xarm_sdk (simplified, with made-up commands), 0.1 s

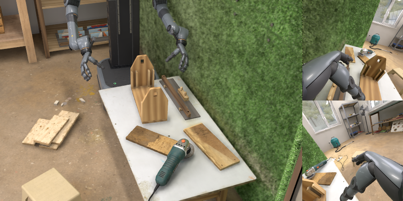R 435 -265 541, 61 56 -56, 66 -75 -2, 96, tips 17 -13 122, 29 106 123, 6 107 125, -18 107 121. L 465 201 551, 35 -68 -65, -88 -47 2, 96, tips 17 13 122, 29 -106 124, 6 -107 125, -18 -107 121. Base. Camera 2327 -421 1711, -78 20 -59, 24 97 1
right.set_servo_cartesian([435.3, -264.8, 541.5, -178.3, -56.1, 40.3])
right.set_gripper_position(850)
right.move_thumb(16.8, -12.7, 121.9)
right.move_index(29.1, 106.0, 123.5)
right.move_middle(5.6, 107.0, 124.6)
right.move_ring(-18.0, 106.8, 121.1)
left.set_servo_cartesian([465.4, 200.9, 550.8, 178.6, -49.7, -61.2])
left.set_gripper_position(850)
left.move_thumb(16.8, 12.6, 122.0)
left.move_index(29.1, -105.9, 123.5)
left.move_middle(5.6, -106.9, 124.6)
left.move_ring(-18.0, -107.0, 121.0)
base.move(0.0, 0.0, 0.0)

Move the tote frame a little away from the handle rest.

right.set_servo_cartesian([434.9, -264.4, 540.7, -178.4, -56.2, 40.3])
left.set_servo_cartesian([465.2, 200.8, 539.0, 178.7, -49.7, -61.2])
